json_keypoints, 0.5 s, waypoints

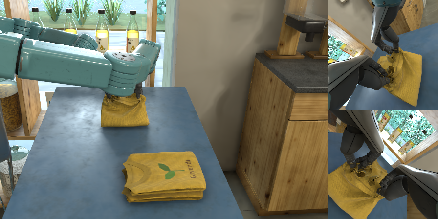R 608 -117 904, 0 -1 -100, 54 84 0, 0, tips 17 42 123, 21 57 126, 5 55 126. L 522 -56 903, -1 0 -100, -96 -28 1, 0, tips 18 -44 123, 22 -58 126, 4 -49 122. Base. Camera -140 -982 1417, 64 62 -45, 71 -70 5
{"right": {"points": [608.2, -116.9, 1023.5, 602.7, -125.9, 903.6, 613.5, -109.1, 903.5], "thumb": [17.4, 41.8, 123.0], "index": [20.7, 57.0, 126.1], "middle": [4.8, 55.0, 125.6]}, "left": {"points": [523.5, -55.8, 1023.2, 512.7, -58.4, 903.3, 531.9, -52.9, 903.2], "thumb": [18.4, -44.0, 122.8], "index": [22.1, -58.0, 126.0], "middle": [4.4, -49.3, 122.4]}, "base": [0.0, 0.0, 0.000]}

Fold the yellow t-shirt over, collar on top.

{"right": {"points": [608.2, -117.6, 1023.4, 602.7, -126.6, 903.5, 613.5, -109.8, 903.4], "thumb": [19.7, 72.8, 105.9], "index": [19.6, 31.4, 113.9], "middle": [4.4, 42.8, 119.3]}, "left": {"points": [523.8, -56.2, 1022.6, 513.0, -58.8, 902.7, 532.2, -53.2, 902.5], "thumb": [20.1, -73.6, 106.5], "index": [19.1, -32.0, 113.5], "middle": [5.1, -44.6, 120.0]}, "base": [55.8, 69.8, -0.001]}
